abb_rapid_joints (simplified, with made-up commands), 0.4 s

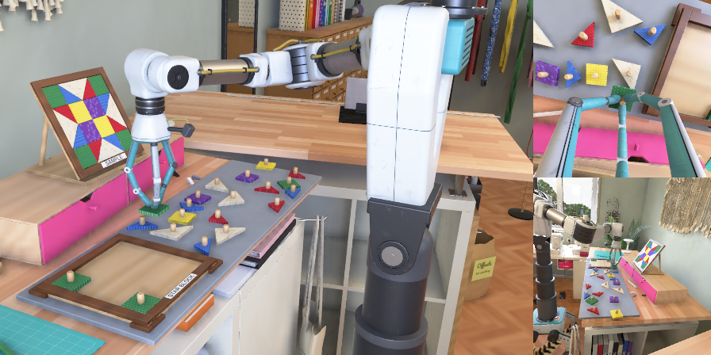R joints 70 37 -80 107 73 -94 -6, 568 -134 76, 0 0 -100, 27 96 0, 7, tips 0 -10 198, 9 5 198, -8 5 198. Torso joints 500. Base. Camera -98 801 572, 37 -86 -36, -91 -41 4
MoveAbsJ [69.9,36.7,-79.6,107.1,73.1,-93.5,-5.5], v10, fine, tool0;
g_MoveTo 6.8;
Set_thumb [0.0,-9.7,198.0];
Set_index [8.9,4.8,198.5];
Set_middle [-8.2,5.1,198.4];
Set_torso [500.0];
Set_base [0.0,0.0,0.0];

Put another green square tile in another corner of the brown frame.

MoveAbsJ [70.1,23.3,-81.4,101.5,71.2,-94.6,1.6], v300, fine, tool0;
g_MoveTo 6.7;
Set_thumb [0.0,3.3,193.1];
Set_index [-11.2,-7.0,189.4];
Set_middle [11.7,-5.0,189.4];
Set_base [-0.2,-0.2,0.0];
